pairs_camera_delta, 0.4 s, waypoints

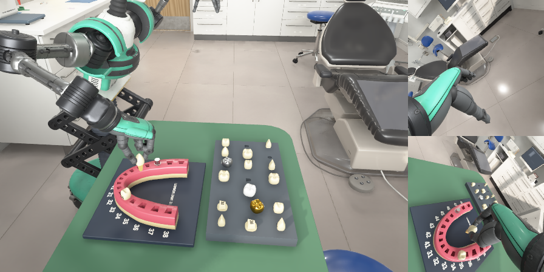R -155 51 734, 2 84 54, 85 -30 43, 6, tips 15 31 124, 17 59 126, 6 45 62, -10 43 56, -22 42 51. L 9 -639 1531, 1 84 55, -99 -5 10, 96, tips 15 12 123, 21 -106 124, 4 -106 125, -13 -107 122, -28 -104 102. Base. Camera 584, -1 -84 -55

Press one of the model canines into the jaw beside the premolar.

R: position x=-48 y=+40 z=-14 rotation rx=+0.4 ry=-5.6 rz=-3.0 grip=-6 thumb thumb_x=+2 thumb_y=+17 thumb_z=-5 index index_x=+2 index_y=-17 index_z=-7 middle middle_x=+0 middle_y=+0 middle_z=+0 ring ring_x=+0 ring_y=+0 ring_z=+0 little little_x=+1 little_y=-1 little_z=+0 | L: position x=+0 y=+0 z=+0
